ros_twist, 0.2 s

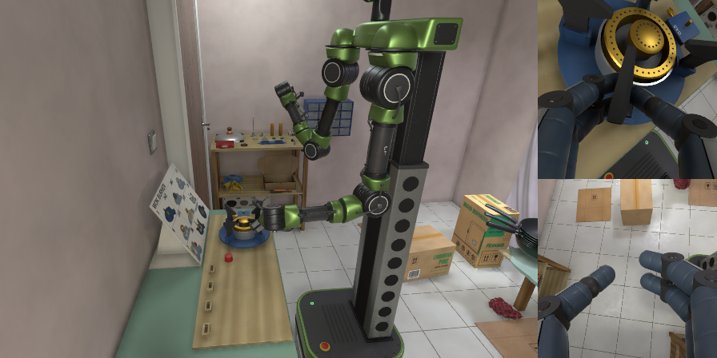R 152 -577 382, -65 -13 -75, -19 98 0, 22, tips 0 -20 145, 12 19 146, -12 19 147. L 461 69 108, 40 -59 -70, -62 -74 27, 2, tips 0 9 144, 12 -10 147, -12 -10 146. Base. Camera 524 1149 784, -9 -91 -40, -99 10 0

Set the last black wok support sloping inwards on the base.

right_twist: {linear: {x: 0.000, y: 0.000, z: 0.000}, angular: {x: 0.00, y: 0.00, z: 0.00}}
right_gripper: {position: 0.022}
right_thumb: {thumb_x: 0.000, thumb_y: 0.000, thumb_z: 0.000}
right_index: {index_x: 0.000, index_y: 0.000, index_z: 0.000}
right_middle: {middle_x: 0.000, middle_y: 0.000, middle_z: 0.000}
left_twist: {linear: {x: -0.015, y: -0.016, z: -0.007}, angular: {x: 0.28, y: -0.29, z: 0.00}}
left_gripper: {position: 0.000}
left_thumb: {thumb_x: 0.000, thumb_y: 0.000, thumb_z: 0.000}
left_index: {index_x: 0.000, index_y: 0.000, index_z: 0.000}
left_middle: {middle_x: 0.000, middle_y: 0.000, middle_z: 0.000}
cmd_vel: {linear: {x: 0.000, y: 0.000}, angular: {z: 0.00}}
